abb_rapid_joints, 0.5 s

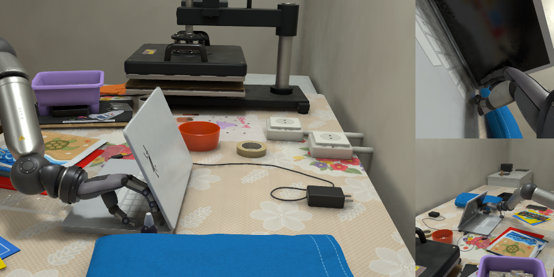R joints 120 48 -62 73 -31 56 39, 339 -754 32, 37 -57 -74, 68 -38 63, 28, tips 10 25 103, 18 67 106, 4 65 106, -10 67 102. Torso joints 577. Camera 5 -1340 430, 59 72 -35, 78 -63 2
MoveAbsJ [120.1,47.7,-61.8,72.7,-31.3,55.7,38.8], vmax, fine, tool0;
g_MoveTo 28.5;
Set_thumb [10.4,24.6,102.6];
Set_index [17.8,66.7,105.6];
Set_middle [3.6,64.6,105.6];
Set_ring [-10.5,66.9,102.5];
Set_torso [577.0];

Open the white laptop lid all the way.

MoveAbsJ [117.0,51.0,-57.2,64.5,-32.2,51.3,40.8], vmax, fine, tool0;
g_MoveTo 80.6;
Set_thumb [19.3,-49.1,61.5];
Set_index [17.7,115.7,83.4];
Set_middle [3.0,122.3,79.9];
Set_ring [-10.0,120.3,79.9];
Set_torso [576.1];
